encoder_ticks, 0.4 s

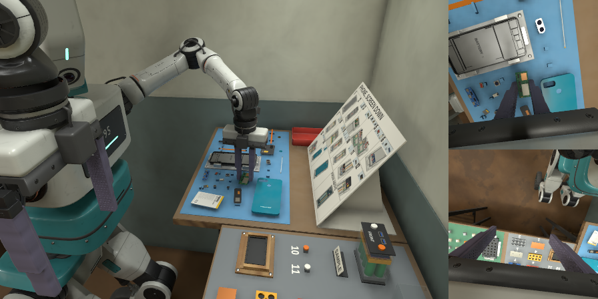R joints 10 134 22 108 -37 101 -152, 292 -330 285, 0 0 -100, 0 100 0, 128. L joints 119 42 -123 104 -72 74 133, 457 219 19, 0 0 -100, 99 -16 0, 27. Torso joints 248. Base. Camera 522 -582 568, -14 86 -49, 99 14 -3
2162,3574,2296,3276,1626,3197,324,128,3399,2531,651,3228,1229,2887,3565,27,248,0,0,2048

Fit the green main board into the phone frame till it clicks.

2162,3574,2296,3277,1626,3197,324,128,3408,2533,656,3226,1236,2898,3565,26,248,0,0,2048
